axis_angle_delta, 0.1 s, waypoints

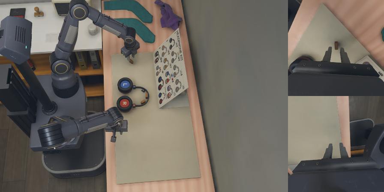R 363 -216 142, 1 0 -100, -100 8 -1, 23. L 462 296 73, 0 0 -100, 80 60 0, 28. Base. Camera 441 -787 1706, 4 44 -90, 100 -8 1

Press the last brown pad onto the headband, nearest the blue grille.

right position: -0.2 -0.5 0.1; rotation: -0.53 0.85 -0.02 0.4
left position: 0.0 0.0 0.0
base: 0.0 0.0 0.0
